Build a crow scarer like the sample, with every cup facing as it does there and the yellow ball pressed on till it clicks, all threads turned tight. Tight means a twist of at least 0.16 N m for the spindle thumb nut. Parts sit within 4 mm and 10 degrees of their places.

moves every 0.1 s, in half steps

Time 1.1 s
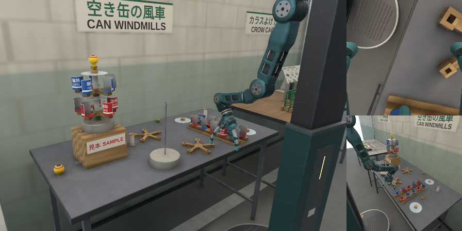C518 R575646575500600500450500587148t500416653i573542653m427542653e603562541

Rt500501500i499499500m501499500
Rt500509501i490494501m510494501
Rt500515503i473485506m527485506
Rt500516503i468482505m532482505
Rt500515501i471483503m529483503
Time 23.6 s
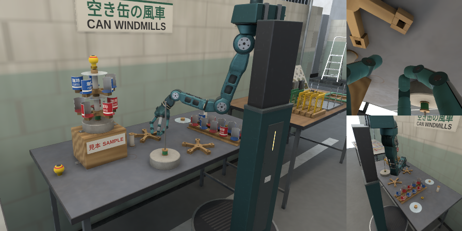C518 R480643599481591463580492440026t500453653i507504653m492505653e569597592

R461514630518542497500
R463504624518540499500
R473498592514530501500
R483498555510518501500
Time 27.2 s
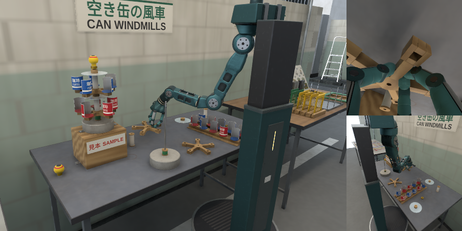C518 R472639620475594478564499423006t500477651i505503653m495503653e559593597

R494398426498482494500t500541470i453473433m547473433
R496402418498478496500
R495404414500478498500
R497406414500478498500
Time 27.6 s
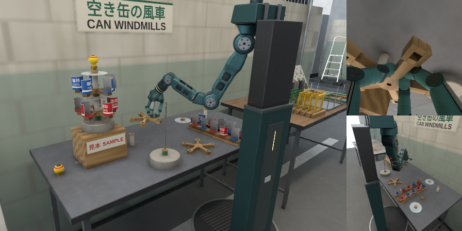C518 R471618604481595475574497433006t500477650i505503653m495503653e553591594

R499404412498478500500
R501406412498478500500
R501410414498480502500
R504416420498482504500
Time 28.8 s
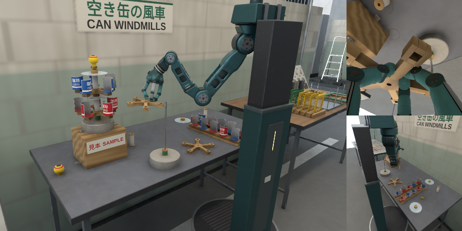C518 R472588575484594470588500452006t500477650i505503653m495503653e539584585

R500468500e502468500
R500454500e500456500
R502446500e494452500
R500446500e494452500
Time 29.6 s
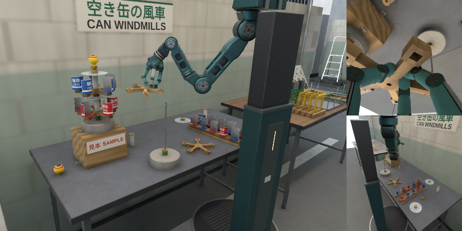C518 R472569575483594470587500452006t500477650i505503653m495503653e538566585

R502464500e506460500
R500476500e510470501
hold
hold
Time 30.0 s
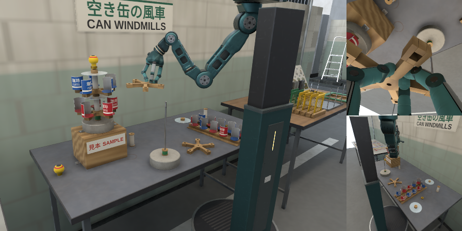C518 R472564575483594470588500452006t500477650i505503653m495503653e540560585

hold
hold
hold
R510498471498494498500
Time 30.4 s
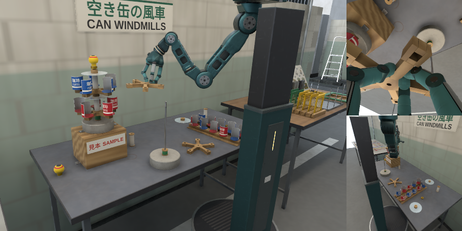C518 R472564575483594470587500452006t500477650i505503653m495503653e540560585

R519500437496484496500
R527502402496474494500
R532502380496466494500
R537502370498462496500
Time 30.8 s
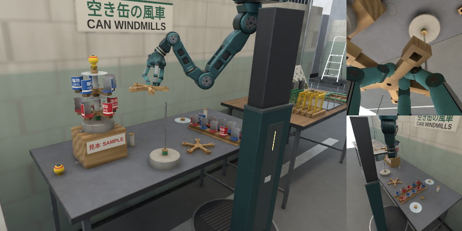C518 R477565556492594465594496467006t500477650i505503653m495503653e540560578

R537500374498462498500
R533500398498468500500
R524498429498478500500
R512498463498488500500
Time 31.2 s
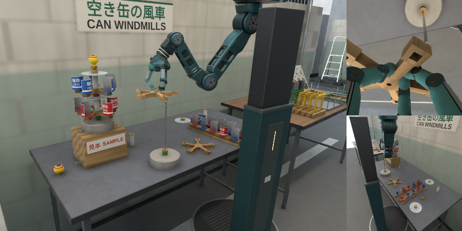C518 R484565534501594465599495490006t500477650i505503653m495503653e542559569

hold
hold
hold
R515506527
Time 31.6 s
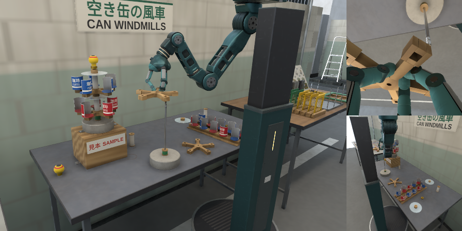C518 R484565533502593464600495492006t500477650i505503653m495503653e542559568

R531512552502502500500
R540516566
R540520566502500498500
R533526554
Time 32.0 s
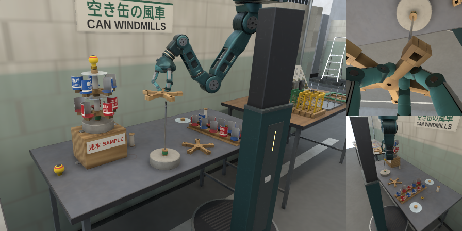C518 R492568545502594465599495491006t500477650i505503653m495503653e548564575

R522528537
R511520517
hold
hold
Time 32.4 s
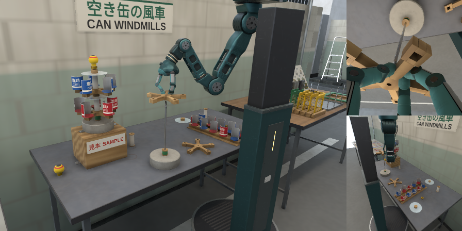C518 R495572550502594465599494491006t500477650i505503653m495503653e553567579

hold
R500508502502500500500
R500516502
R500518500502500500500
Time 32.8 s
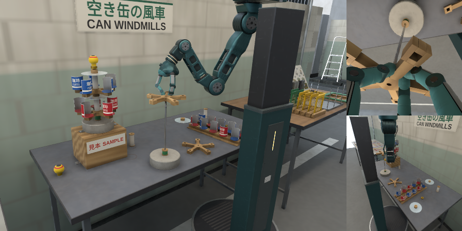C518 R495574550503594466599494491006t500477650i505503653m495503653e554568579

R500514500
R500508500
hold
hold
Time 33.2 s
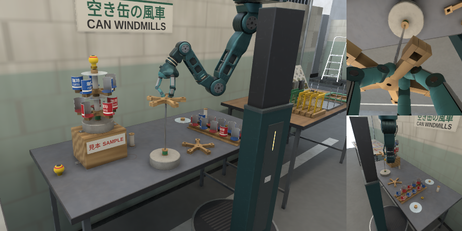C518 R495576550503594467599494491006t500477650i505503653m495503653e555568579

R500500502
R500504502
R500524502
R500546502
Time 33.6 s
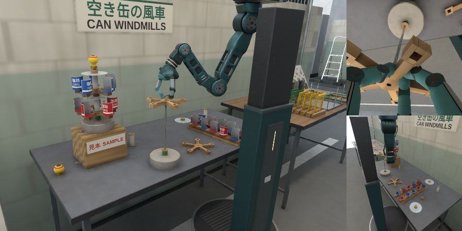C518 R495580550503594467599494491006t500477650i505503653m495503653e557569579

R500564502
R500570502
R500574502
R500574502
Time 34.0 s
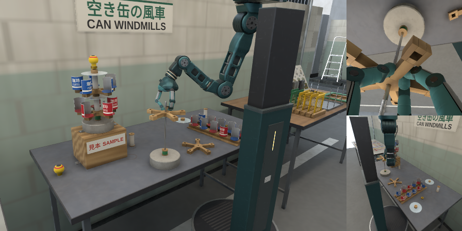C518 R495594550503594466599494491006t500477650i505503653m495503653e565572581

R500574502
R500574502502500502500
R500574502
R500574502
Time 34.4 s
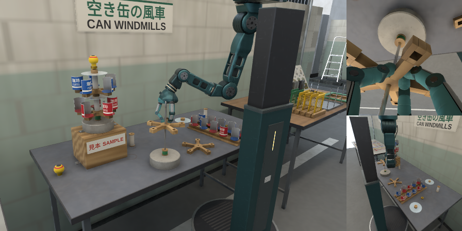C518 R495610550503594467599494491006t500477650i505503653m495503653e571574583

R500574502
R500574502
R500574502
R500572502
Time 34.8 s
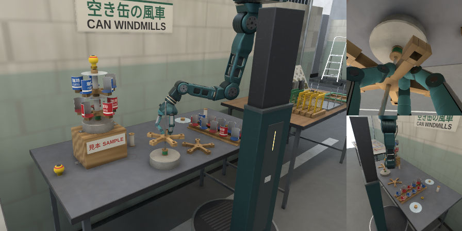C518 R495624550503594467599494491006t500477650i505503653m495503653e574574584

R500566502
R500556502
R500542502
R500528502502500500500
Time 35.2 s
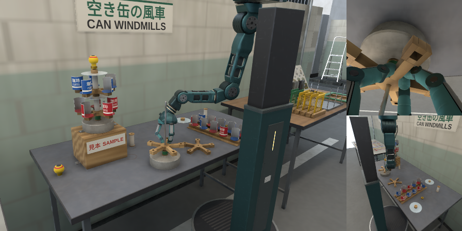C518 R495637550503594467599494491006t500477650i505503653m495503653e575574584

R500514502
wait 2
Rt500525485i461477456m539477457
Rt500487499i492495493m507496494
Rt500470500i503502500m498501500
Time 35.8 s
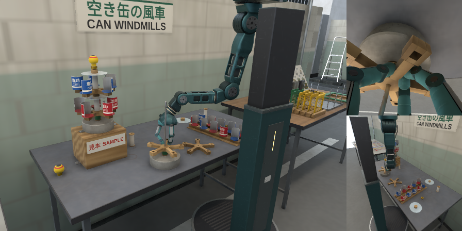C518 R495638550503595468599494491007t500476650i505503653m495503653e574574583

R498500502t500469499
Rt500466498
Rt500491501
Rt500503502
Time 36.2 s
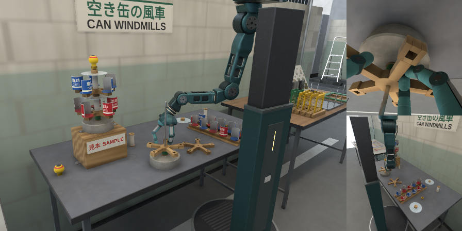C518 R495638551503595468599494491036t500439649i508505653m493504653e574574583

Rt500510503
Rt500507502
hold
hold
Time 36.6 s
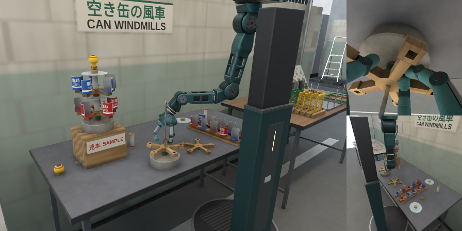C518 R495638550503595468599494491029t500449652i508505653m493504653e574574583

hold
R502486504
R505472510
R505454516
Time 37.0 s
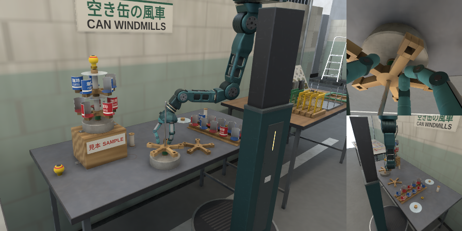C518 R495634552503595468599494491029t500450652i508505653m493504653e575574584

R497442522500502500500
R478432531498510502500
R454430539496520506500
R430432544490534509500
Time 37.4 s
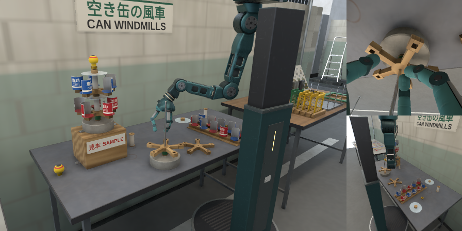C518 R488620559496594466598497481029t500450652i508505653m493504653e574574585

R416436543487542511500
R412438541483546513500
R414442537483544513500
R431454530485534511500
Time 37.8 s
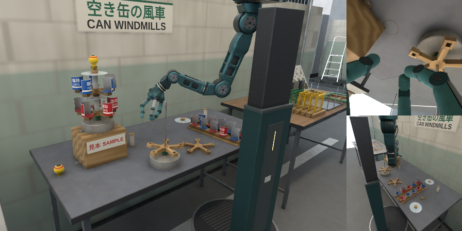C518 R470607567476588459587501451029t500450652i508505653m493504653e564572585

R451468521488524509500
R475484511494512506500
R492494504498504502500
hold
hold
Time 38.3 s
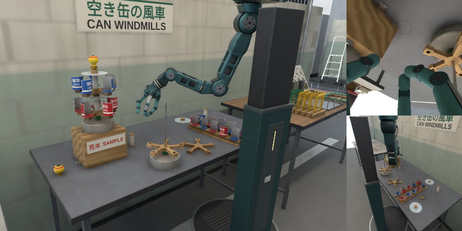C518 R465603569470585457583501444029t500450652i508505653m493504653e561571586

hold
hold
R502504498
R502518500e502518500
R500534500e500536500
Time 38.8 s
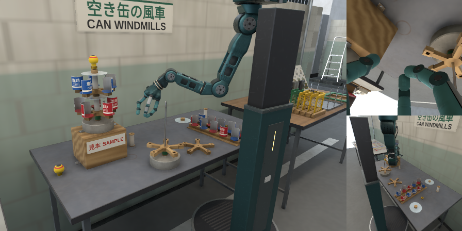C518 R465606569470585457583501444029t500450652i508505653m493504653e561572586

R500548500e500546500
R498552500e502544500
R500550500e502542500
R500542500e502542500
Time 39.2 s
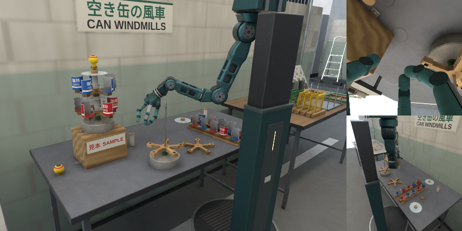C518 R465617569470585457583501444029t500450652i508505653m493504653e561581586

R500536500e500542500
R500526500e498540500
hold
hold
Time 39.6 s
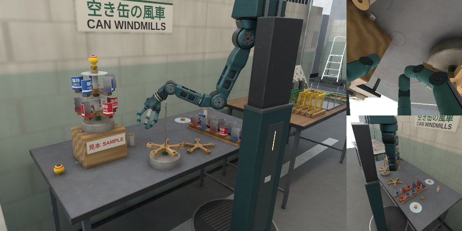C518 R465621569470585457583501444029t500450652i508505653m493504653e561589586

hold
hold
hold
R479516519496508506500
R454530541491518513500
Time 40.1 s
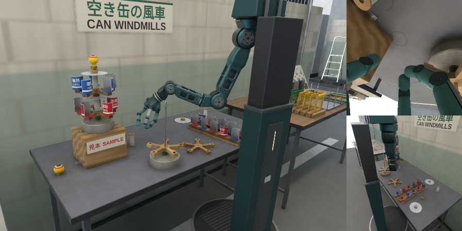C518 R463622570468584457582502443029t500450652i508505653m493504653e561588586

R431544564483526519500
R422552574479532523500
R441550563479530517500
R468538542482524507500
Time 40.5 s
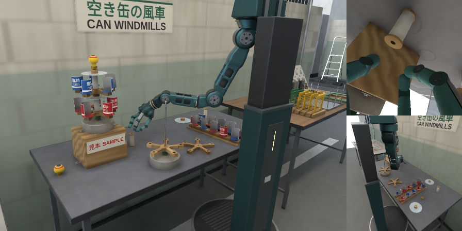C518 R449632583449573455569503427029t500450652i508505653m493504653e556587590

R487520521490514503500
hold
R500500500
hold
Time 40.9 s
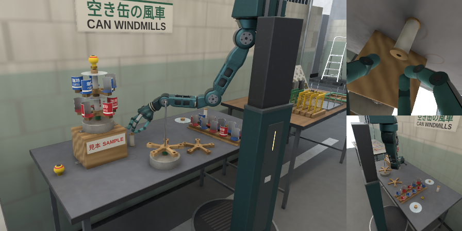C518 R447634586445570455564500423029t500450652i508505653m493504653e555586591

hold
hold
R500518498
R500538498
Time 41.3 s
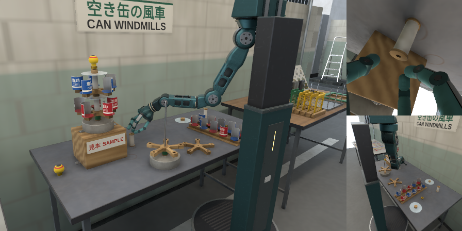C518 R447636585445570455564500423029t500450652i508505653m493504653e555586591

R500548500500500498500
R500548500
R500542500
R500532500
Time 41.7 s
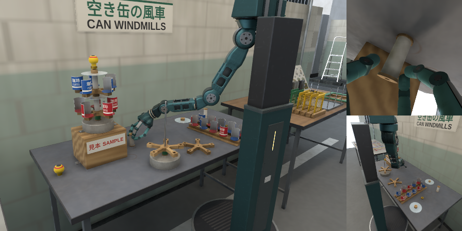C518 R447645585446571454564499423029t500450652i508505653m493504653e552585591

R498518504
R496508508
hold
hold
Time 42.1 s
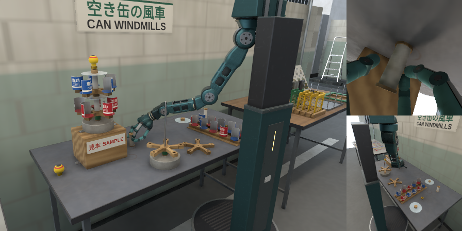C518 R446648586446571455564499423029t500450652i508505653m493504653e550584592

hold
hold
R500500500t500507501i497498498m502499498
Rt500503502
Rt500503502i497498498m502499498
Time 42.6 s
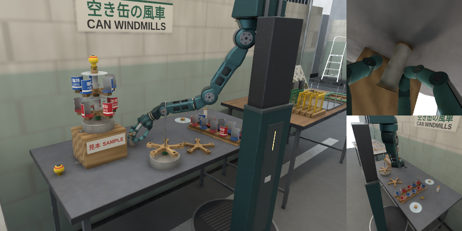C518 R446648586446571455564499423025t500454654i507504652m493504652e550584592

Rt500503502i497498498m503498498
Ri497498498
Rt500504502
Rt500504502
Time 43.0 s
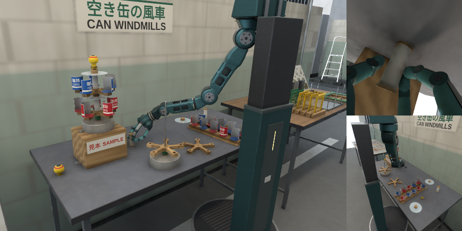C518 R446648586446571455564499423022t500457656i507504652m493504652e550584592

hold
Rt500505501
Rt500507500
Rt500507500
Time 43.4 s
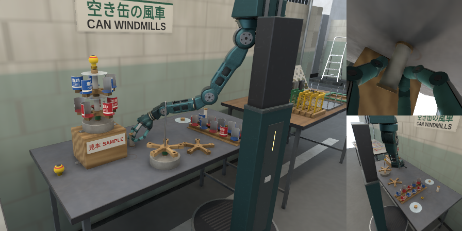C518 R446648586446571455564499423018t500463657i507504652m493504652e550584592

Rt500508500
Rt500508499
Rt500509499
R500496500
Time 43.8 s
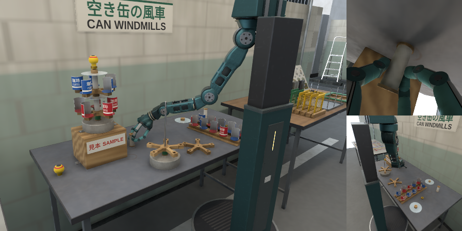C518 R446648586446571455564500423017t500466658i507504652m493504652e550584592

R500478500m504498497
R500454498i495497497m506497497
R501430490500496498500i494496496m506496496
R507414478498490496500
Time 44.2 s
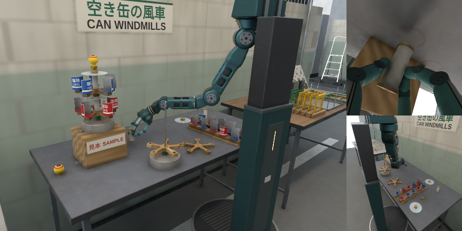C518 R447637585448571454565499424016t500466658i507504652m494504651e553585591

R512396459498482494500i496498497
R519388443500474492500i497498498m504498497
R526384432500468492500m503498498
R532384428500464494500m505497497
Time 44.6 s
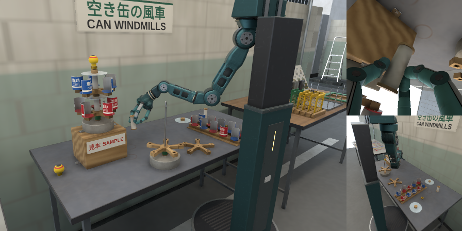C518 R452613573461574445578495438016t500466658i507504651m494504651e553585590

R536386424500462496500
R538388424500462498500
R540388426500462500500m506497496
R544388426500464502500
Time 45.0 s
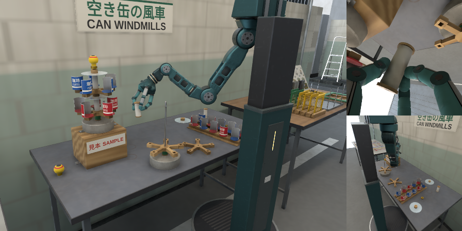C518 R461590557477574437592495460016t500466658i507504651m494504651e547582587

R546390425498466502500
R548390427496468502500
R548392429494470504500
R547398433494474506500
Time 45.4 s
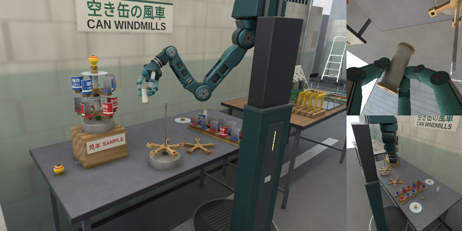C518 R471567542489572432598498481016t500466658i507504651m494503650e538577583

R537418446494480504500
R526442463496488502500
R513470481498494502500
hold
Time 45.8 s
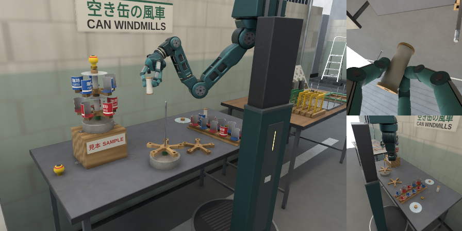C518 R476557535492571430599500489016t500466658i507504651m494503650e533572579

hold
hold
R529506510502500502500
R557512519508500504500
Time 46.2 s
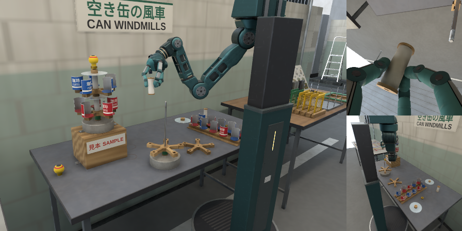C518 R480558536492572431599501489016t500466658i507504651m494503650e534573579

R573516524510500505500
R571520524508498506500
R559526521506498504500
R541530516
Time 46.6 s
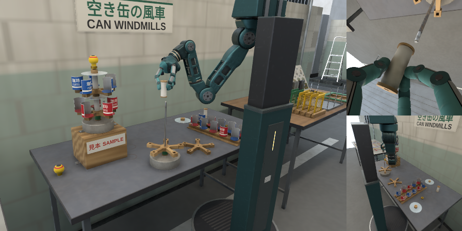C518 R494563541489575435599506490016t500466658i507504651m494503650e543580580

R520522507
R506508502
hold
hold
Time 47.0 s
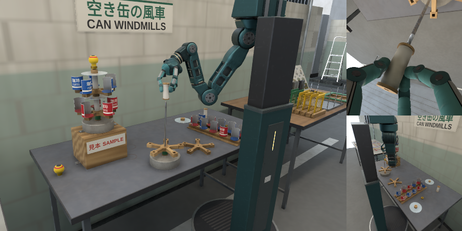C518 R495565542490575435599505490016t500466658i507504651m494503650e546582581

R500508500
R500516500500502500500
R500520500
R500518500
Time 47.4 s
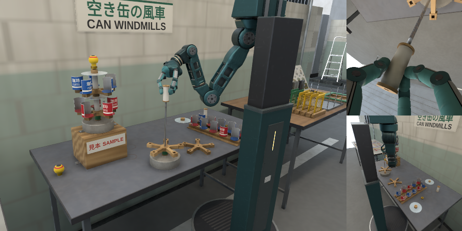C518 R495568542489575435599505489016t500466658i507504651m494503650e549583581

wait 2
R500500500
hold
R500504500
R500526500
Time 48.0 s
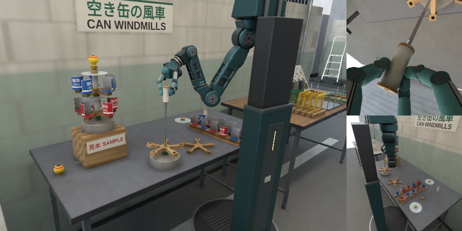C518 R495569542489575435599505489016t500466658i507504651m494503650e550584582

R500550500
R502568500
R502574500
R500578500
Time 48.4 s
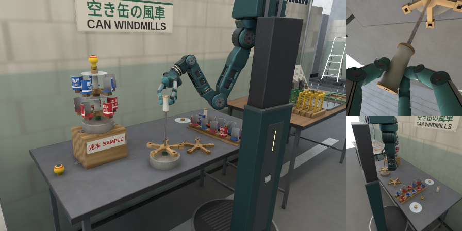C518 R495582542489575435599505489016t500466658i507504651m494503650e562589583

R500578500
R500578500
R500576500
R500576500
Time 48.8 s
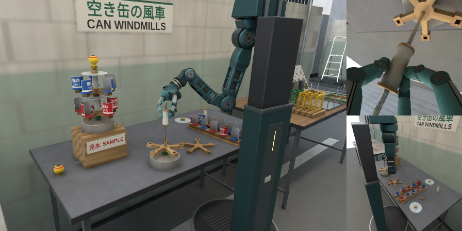C518 R495598541489575435599505489016t500466658i507504651m494503650e573592585

R502578500
R502578500
R500576500
R500570500
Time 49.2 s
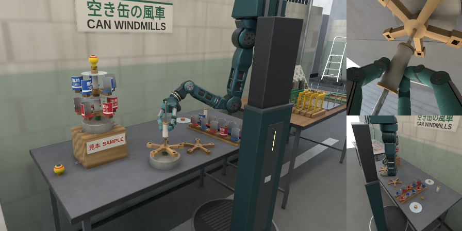C518 R495615541489575435599505489016t500466658i507504651m494503650e581593586

R500562500
R500544500
R500530500
hold
